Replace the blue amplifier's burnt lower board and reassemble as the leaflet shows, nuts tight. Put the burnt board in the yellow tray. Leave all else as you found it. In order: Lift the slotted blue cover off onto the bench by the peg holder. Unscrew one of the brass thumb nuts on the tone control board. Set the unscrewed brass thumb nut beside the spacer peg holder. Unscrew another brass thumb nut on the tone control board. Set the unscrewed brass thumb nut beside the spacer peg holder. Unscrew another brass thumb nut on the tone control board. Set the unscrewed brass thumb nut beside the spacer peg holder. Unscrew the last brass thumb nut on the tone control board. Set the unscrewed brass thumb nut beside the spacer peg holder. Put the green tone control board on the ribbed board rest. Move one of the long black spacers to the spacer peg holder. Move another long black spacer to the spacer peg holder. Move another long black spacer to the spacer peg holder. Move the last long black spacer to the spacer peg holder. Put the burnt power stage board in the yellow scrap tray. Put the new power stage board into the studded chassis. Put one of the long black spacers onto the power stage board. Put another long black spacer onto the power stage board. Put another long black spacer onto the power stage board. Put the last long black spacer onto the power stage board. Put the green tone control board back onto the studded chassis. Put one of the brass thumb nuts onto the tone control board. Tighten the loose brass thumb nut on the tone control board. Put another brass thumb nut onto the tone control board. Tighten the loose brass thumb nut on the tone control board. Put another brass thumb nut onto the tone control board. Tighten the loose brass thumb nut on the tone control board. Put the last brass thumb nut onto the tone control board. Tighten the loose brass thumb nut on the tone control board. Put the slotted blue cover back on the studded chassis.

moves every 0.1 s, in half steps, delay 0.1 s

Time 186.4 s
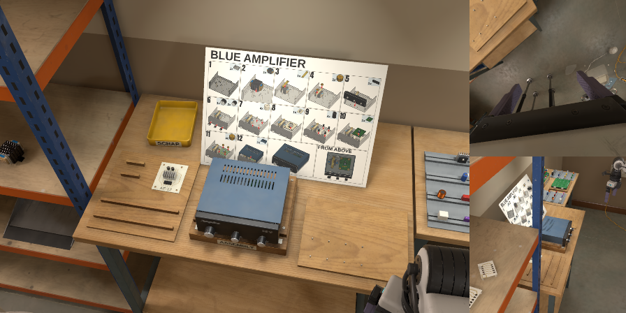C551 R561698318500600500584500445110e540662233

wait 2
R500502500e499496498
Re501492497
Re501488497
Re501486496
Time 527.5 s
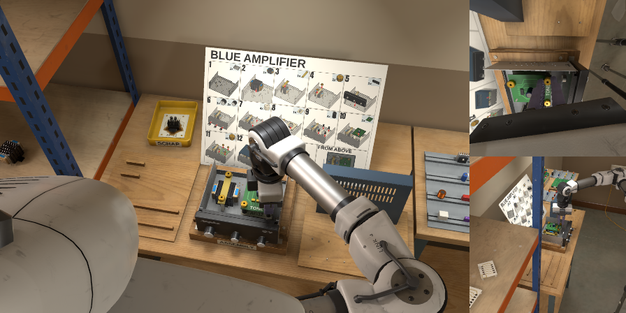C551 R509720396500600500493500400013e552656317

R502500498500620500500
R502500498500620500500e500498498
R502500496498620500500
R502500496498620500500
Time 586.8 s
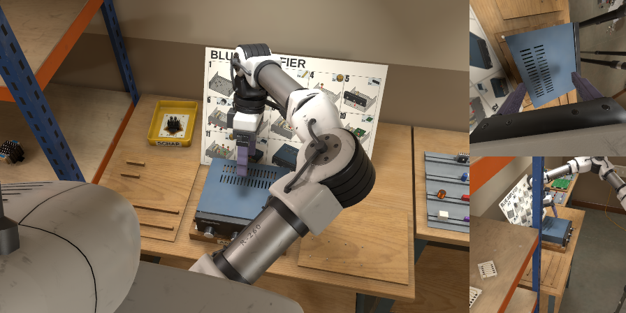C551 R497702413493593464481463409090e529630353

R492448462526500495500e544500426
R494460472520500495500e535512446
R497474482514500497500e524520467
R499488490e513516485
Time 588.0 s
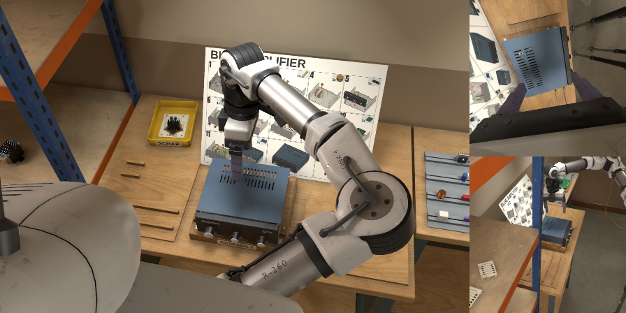C551 R495691405497598483480483404090e540631336

hold
hold
hold
hold
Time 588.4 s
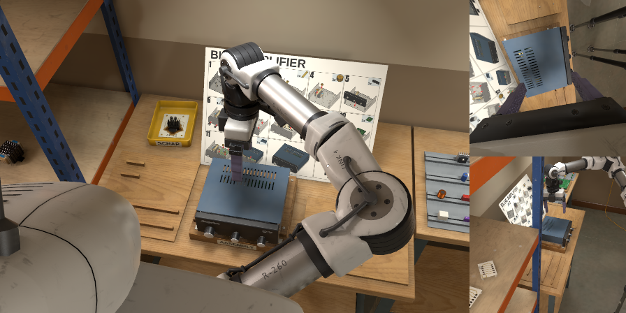C551 R495691405497598483480483404090e540631336

done
